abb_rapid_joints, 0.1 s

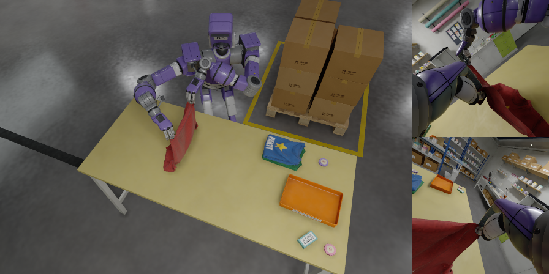R joints 99 73 -46 85 98 -67 -18, 569 -393 327, 22 12 -97, 86 44 25, 0, tips 18 46 122, 16 59 126, 4 50 123, -12 50 122. L joints 114 -12 -68 112 44 -97 67, 345 -247 328, 19 -18 -96, -71 66 -26, 0, tips 15 -42 122, 17 -58 125, 4 -55 125, -13 -51 122. Torso joints 420. Base. Camera 1437 -327 1432, -59 8 -80, 20 98 -5
T_ROB_R: MoveAbsJ [98.7,72.8,-45.8,85.1,97.6,-66.7,-18.1], vmax, fine, tool0;
T_ROB_R: g_MoveTo 0.0;
T_ROB_R: Set_thumb [18.4,45.9,121.7];
T_ROB_R: Set_index [16.0,59.4,126.2];
T_ROB_R: Set_middle [3.8,50.5,123.0];
T_ROB_R: Set_ring [-12.5,49.7,122.0];
T_ROB_L: MoveAbsJ [113.8,-11.5,-68.0,111.8,43.9,-96.7,67.0], vmax, fine, tool0;
T_ROB_L: g_MoveTo 0.0;
T_ROB_L: Set_thumb [14.5,-42.4,122.4];
T_ROB_L: Set_index [17.2,-58.1,125.3];
T_ROB_L: Set_middle [4.1,-55.3,125.1];
T_ROB_L: Set_ring [-12.5,-51.0,122.0];
Set_torso [420.0];
Set_base [0.0,0.0,0.0];

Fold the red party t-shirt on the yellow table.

T_ROB_R: MoveAbsJ [98.4,72.6,-46.1,85.8,96.7,-65.8,-16.9], vmax, fine, tool0;
T_ROB_R: Set_thumb [18.8,68.9,109.0];
T_ROB_R: Set_index [19.5,37.3,117.0];
T_ROB_R: Set_middle [4.8,46.5,120.9];
T_ROB_R: Set_ring [-12.5,50.1,122.0];
T_ROB_L: MoveAbsJ [114.0,-10.3,-68.7,112.6,44.3,-95.8,67.5], vmax, fine, tool0;
T_ROB_L: Set_thumb [19.1,-68.2,109.4];
T_ROB_L: Set_index [19.5,-38.6,117.1];
T_ROB_L: Set_middle [4.6,-46.2,120.7];
T_ROB_L: Set_ring [-12.5,-51.8,122.0];
Set_base [-0.2,0.0,0.0];
